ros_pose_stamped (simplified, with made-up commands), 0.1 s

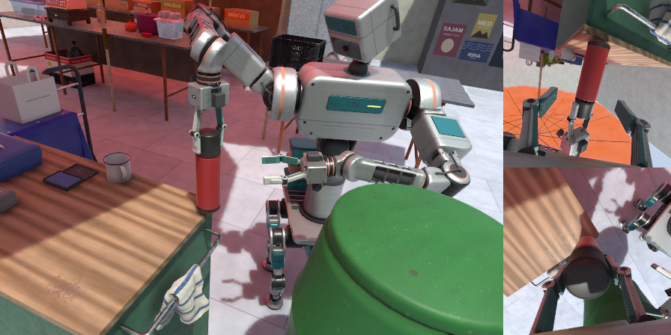R 427 -515 1082, 1 1 -100, -69 72 0, 71. L 422 -336 1003, -2 -99 -13, 100 -2 0, 112. Camera 1295 -451 1510, -86 7 -50, 3 100 9
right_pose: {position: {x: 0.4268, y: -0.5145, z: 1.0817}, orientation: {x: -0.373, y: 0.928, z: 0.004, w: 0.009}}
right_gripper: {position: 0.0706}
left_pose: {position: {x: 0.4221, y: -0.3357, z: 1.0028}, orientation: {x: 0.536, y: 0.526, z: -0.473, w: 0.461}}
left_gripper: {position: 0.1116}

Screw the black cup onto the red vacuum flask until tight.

right_pose: {position: {x: 0.4316, y: -0.5697, z: 1.0817}, orientation: {x: -0.373, y: 0.928, z: 0.000, w: 0.009}}
right_gripper: {position: 0.0612}
left_pose: {position: {x: 0.4211, y: -0.3339, z: 1.0037}, orientation: {x: 0.537, y: 0.524, z: -0.474, w: 0.460}}
left_gripper: {position: 0.1113}
